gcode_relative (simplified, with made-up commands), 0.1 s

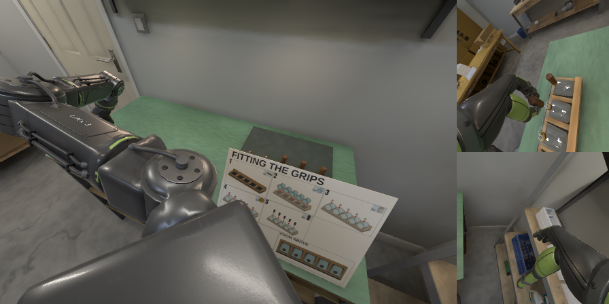R 505 -189 505, 0 0 -100, 100 0 0, 96, tips 15 -12 123, 21 106 124, 4 106 125, -13 107 122, -28 104 102. L -182 757 175, 1 0 -100, 99 -10 1, 12, tips 15 -32 124, 25 -61 126, 6 -59 125, -10 -43 56, -22 -42 51. Base. Head 66 46. Camera 52 76 615, 28 63 -72, 91 -41 0

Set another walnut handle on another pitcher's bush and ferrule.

T1 G91 G1 X-0.1 Y-0.3 Z0.0
T2 G91 G1 X0.9 Y-0.1 Z-2.4 A-1.0 B1.6 C0.1 S0.1
